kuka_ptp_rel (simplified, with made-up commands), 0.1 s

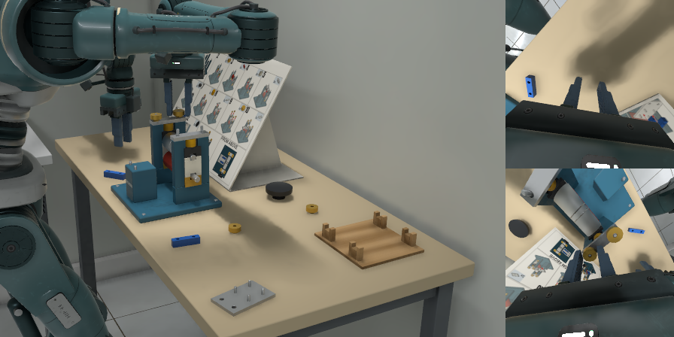R joints 88 21 -89 117 -92 91 -144, 332 -21 174, -1 0 -100, -87 49 1, 28. L joints 81 59 -114 136 -117 72 -148, 275 206 49, -1 0 -100, 77 64 -1, 30. Torso joints 437. Base. Camera -207 -1340 576, 45 82 -35, 88 -48 1

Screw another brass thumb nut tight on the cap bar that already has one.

R: PTP_REL {A1 -0.07, A2 0.11, A3 0.14, A4 -0.02, A5 0.05, A6 -0.02, A7 11.67}
R: GRIP(13.1)
L: PTP_REL {A1 0.06, A2 0.01, A3 0.03, A4 0.02, A5 0.08, A6 0.04, A7 -0.02}
